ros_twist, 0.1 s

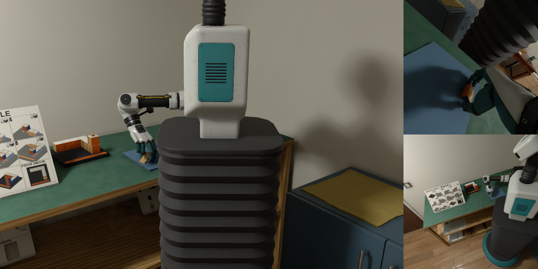R 244 -396 28, -1 0 -100, -66 75 1, 47, tips 15 16 124, 24 78 125, 7 78 125, -10 40 66, -22 39 59. Base. Camera 27 1113 639, -1 -95 -32, -100 0 1

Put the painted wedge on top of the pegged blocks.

twist: {linear: {x: 0.000, y: 0.000, z: 0.000}, angular: {x: 0.00, y: 0.00, z: 0.00}}
gripper: {position: 0.047}
thumb: {thumb_x: 0.000, thumb_y: 0.000, thumb_z: 0.000}
index: {index_x: 0.000, index_y: 0.000, index_z: 0.000}
middle: {middle_x: 0.000, middle_y: 0.000, middle_z: 0.000}
ring: {ring_x: 0.000, ring_y: 0.000, ring_z: 0.000}
little: {little_x: 0.000, little_y: 0.000, little_z: 0.000}
cmd_vel: {linear: {x: 0.000, y: 0.000}, angular: {z: 0.00}}
